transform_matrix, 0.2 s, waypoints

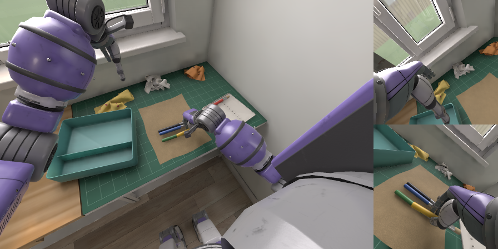R 404 -177 53, 0 0 -100, 100 6 0, 10, tips 15 33 124, 24 58 125, 7 58 125, -10 43 56. L 582 11 306, 0 0 -100, -100 0 0, 96, tips 15 12 123, 21 -106 124, 4 -106 125, -13 -107 122. Base. Head -23 56. Camera 94 -28 601, 51 -22 -83, -40 -92 0
right matrix: -0.064 0.998 0.002 0.404 0.998 0.064 -0.003 -0.177 -0.003 0.002 -1.000 0.053; gripper: 0.010; thumb: 0.015 0.033 0.124; index: 0.024 0.058 0.125; middle: 0.007 0.058 0.125; ring: -0.010 0.043 0.056
left matrix: -0.001 -1.000 0.002 0.582 -1.000 0.001 -0.003 0.011 0.003 -0.002 -1.000 0.306; gripper: 0.096; thumb: 0.015 0.012 0.123; index: 0.021 -0.106 0.124; middle: 0.004 -0.106 0.125; ring: -0.013 -0.107 0.122
base: 0.000 0.000 0.000
head: -0.409 0.983

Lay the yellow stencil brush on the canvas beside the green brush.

right matrix: -0.037 0.999 -0.004 0.390 0.999 0.037 -0.002 -0.138 -0.001 -0.004 -1.000 0.052; gripper: 0.000; thumb: 0.016 0.043 0.121; index: 0.023 0.052 0.123; middle: 0.006 0.055 0.123; ring: -0.010 0.042 0.057
left matrix: -0.001 -1.000 0.003 0.581 -1.000 0.001 -0.004 0.011 0.004 -0.003 -1.000 0.306
